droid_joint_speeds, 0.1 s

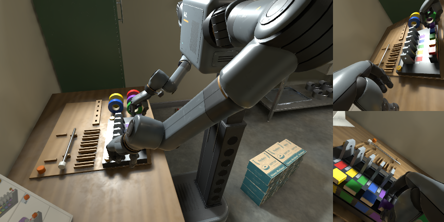R joints -19 33 -54 121 -31 -64 69, 336 -91 99, 2 5 -100, 100 -7 2, 17, tips 16 31 123, 25 63 124, 6 64 124, -14 43 56. L joints 73 97 -126 124 17 0 49, 418 279 182, 0 0 -100, -66 75 0, 32, tips 17 -22 123, 26 -71 125, 6 -72 125, -13 -41 67. Torso joints 875. Base. Camera 394 718 673, -20 -80 -56, -97 23 2

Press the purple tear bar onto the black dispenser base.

[-0.01, 0.00, 0.00, -0.04, -0.01, 0.04, 0.03, 0.98, 0.000, 0.000, 0.000, 0.000, 0.000, 0.000, 0.000, 0.000, 0.000, 0.000, 0.000, 0.000, 0.01, 0.00, 0.00, 0.01, 0.00, -0.01, 0.00, 0.66, 0.000, 0.000, 0.000, 0.000, 0.000, 0.000, 0.000, 0.000, 0.000, 0.000, 0.000, 0.000, 0.000, 0.000, 0.000, 0.00]
